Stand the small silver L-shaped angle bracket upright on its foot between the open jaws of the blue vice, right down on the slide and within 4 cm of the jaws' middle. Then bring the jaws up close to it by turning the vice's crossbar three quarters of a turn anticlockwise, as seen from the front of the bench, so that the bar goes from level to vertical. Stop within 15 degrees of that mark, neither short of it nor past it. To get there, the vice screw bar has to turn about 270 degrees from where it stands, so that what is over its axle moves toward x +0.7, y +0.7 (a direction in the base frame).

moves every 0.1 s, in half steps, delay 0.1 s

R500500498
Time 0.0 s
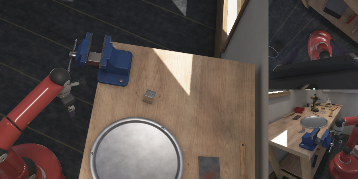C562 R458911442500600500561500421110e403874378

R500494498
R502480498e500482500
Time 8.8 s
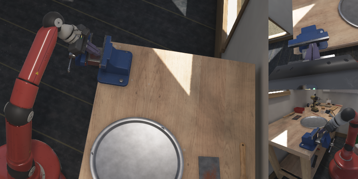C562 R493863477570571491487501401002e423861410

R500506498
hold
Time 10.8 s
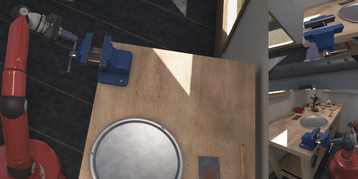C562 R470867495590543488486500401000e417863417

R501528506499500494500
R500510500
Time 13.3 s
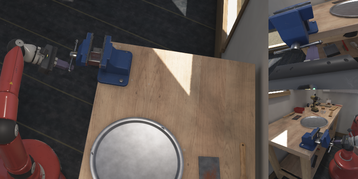C562 R467883471592538488487500401000e413858390

R504444511
R506450523
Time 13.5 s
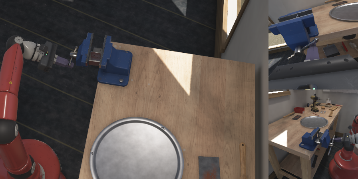C562 R467877471592538488487499401000e413859391

R506460533
R506470535
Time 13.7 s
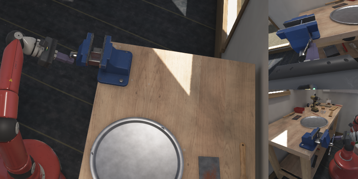C562 R468872474592538488487500401000e413859394

R505482528
R503488518
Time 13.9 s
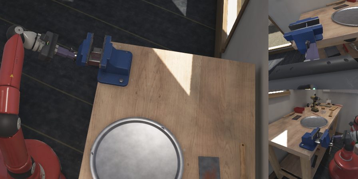C562 R469869478592538487487500401000e414859399

R501494508
hold
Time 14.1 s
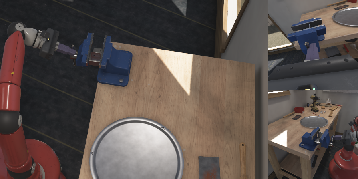C562 R469868480592538487487500401000e414859401

hold
R485494497
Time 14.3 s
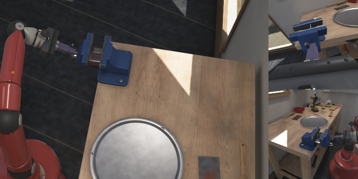C562 R469868480592538488487500401000e415859401

R472488493
R460484493
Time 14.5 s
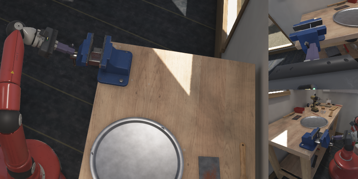C562 R467867480592538488487500401000e414859401

R454480494500500500540
R443476500500500500540
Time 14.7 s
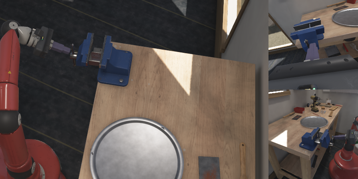C562 R462865480592538488487500401000e414859401

R436474504500500500540
R446478506500500500540
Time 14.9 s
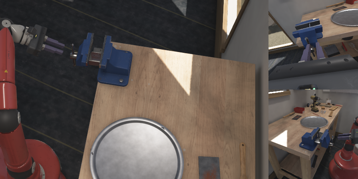C562 R456862480592538488487500401026e413859402

R464484502500500500537
R484490499
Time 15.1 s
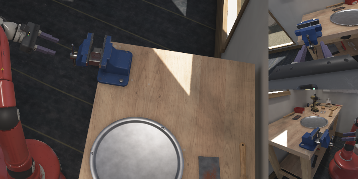C562 R450860481592538488488500401055e413860404

R496496499
hold
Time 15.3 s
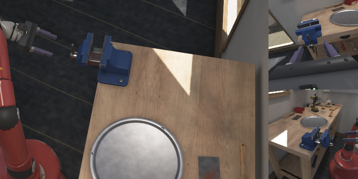C562 R449860481592538488487500401070e412860405

hold
hold
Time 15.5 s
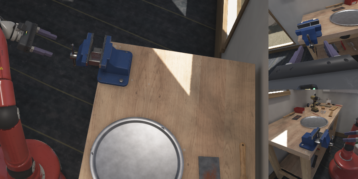C562 R449860481592538488487500401070e412860405

hold
hold
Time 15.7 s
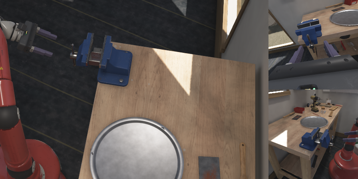C562 R449860481592538488487500401070e412860405

hold
hold
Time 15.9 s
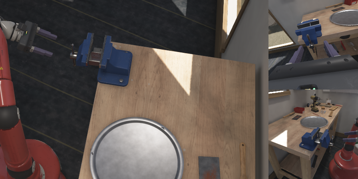C562 R449860481592538488487500401070e412860405

R502498498
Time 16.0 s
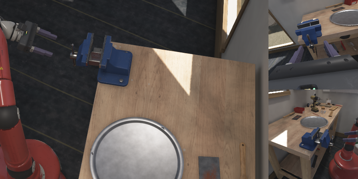C562 R449860481592538488487500401070e412860405

done
